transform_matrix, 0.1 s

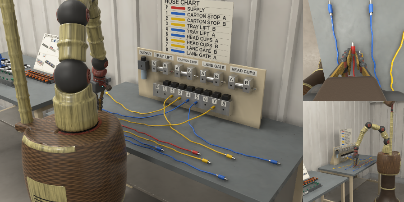R 536 234 50, 6 16 -99, 95 -32 0, 13. Base. Camera -929 -726 805, 85 37 -38, 39 -92 -2
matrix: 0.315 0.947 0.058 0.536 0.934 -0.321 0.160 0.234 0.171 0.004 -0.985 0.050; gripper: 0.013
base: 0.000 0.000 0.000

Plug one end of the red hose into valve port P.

matrix: 0.465 0.881 0.083 0.554 0.869 -0.473 0.148 0.205 0.170 0.004 -0.985 0.062; gripper: 0.000
